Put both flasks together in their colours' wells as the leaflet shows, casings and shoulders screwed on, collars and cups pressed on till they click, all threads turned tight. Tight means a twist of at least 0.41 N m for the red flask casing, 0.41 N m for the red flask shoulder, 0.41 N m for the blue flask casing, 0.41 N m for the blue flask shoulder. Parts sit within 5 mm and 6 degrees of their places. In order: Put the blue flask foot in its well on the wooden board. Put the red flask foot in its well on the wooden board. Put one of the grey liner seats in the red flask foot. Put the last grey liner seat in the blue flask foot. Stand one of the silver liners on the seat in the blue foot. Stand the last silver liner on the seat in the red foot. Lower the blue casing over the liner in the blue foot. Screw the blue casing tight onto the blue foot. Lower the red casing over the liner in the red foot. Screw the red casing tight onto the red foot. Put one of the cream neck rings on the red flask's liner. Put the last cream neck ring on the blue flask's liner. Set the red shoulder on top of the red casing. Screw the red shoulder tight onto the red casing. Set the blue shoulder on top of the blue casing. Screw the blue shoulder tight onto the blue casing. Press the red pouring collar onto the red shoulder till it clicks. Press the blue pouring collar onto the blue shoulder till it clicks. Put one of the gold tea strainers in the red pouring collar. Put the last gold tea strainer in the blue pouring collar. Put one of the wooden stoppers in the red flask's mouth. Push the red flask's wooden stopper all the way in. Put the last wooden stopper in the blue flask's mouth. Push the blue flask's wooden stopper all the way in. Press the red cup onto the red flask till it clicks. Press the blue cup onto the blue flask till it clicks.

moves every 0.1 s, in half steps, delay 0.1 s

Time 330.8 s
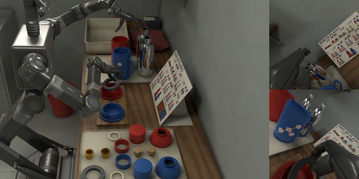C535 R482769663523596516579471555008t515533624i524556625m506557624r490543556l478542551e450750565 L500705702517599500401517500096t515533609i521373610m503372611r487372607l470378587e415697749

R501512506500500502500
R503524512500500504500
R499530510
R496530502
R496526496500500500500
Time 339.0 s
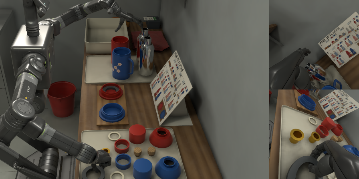C535 R468792503500600500558500582015t515530624i523559626m506562625r490540567l479539560e395698483 L499704701517599500401517500096t515533609i521373610m503372611r487372607l470378587e414697749

Rt500504500m500495500
Rt500504499i500497499m500498499r500500499
Rt501512496i499495498m500496497r500500497l500501498
Rt502519493i498492496m500493495l501500497
Rt502520492i498491496m499491495r500500497l501500497
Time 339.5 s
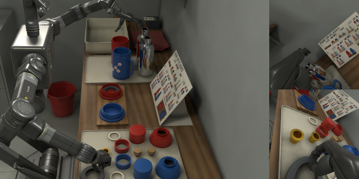C535 R468792503500600500558500582010t515533624i524556625m506559625r490540565l479539559e395698483 L499704701517599500401517500096t515533609i521373610m503372611r487372607l470378587e414697749

Rt502519493i498489496m499490496r500500497l501501497
R500498502r500500497l501500497
Rr500500497l500500498
Rm500492496r500500497l500500498
hold
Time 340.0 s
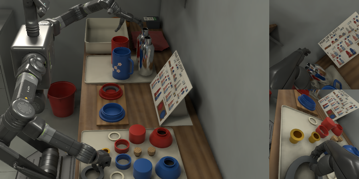C535 R468792503500600500558500582008t516534624i524556625m506558625r490540559l479539554e395698483 L499704701517599500401517500096t515533609i521373610m503372611r487372607l470378587e414697749

Rt501519493r500501497l500501498
hold
hold
R500484504r499501499l500501499
R501456510500502500500
R505434531502504498500
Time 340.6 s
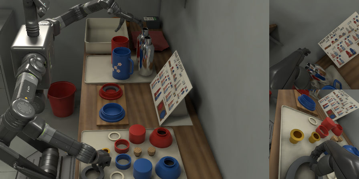C535 R468791503500600500558500582009t515534624i524556625m506558625r490541557l479540552e395698483 L499704701517599500401517500096t515533609i521373610m503372611r487372607l470378587e414697749

R509428561504508498500r500501499l500501499
R515438588504512496500
R517456604504514494500
R519472612507516493500
R519482612507516493500
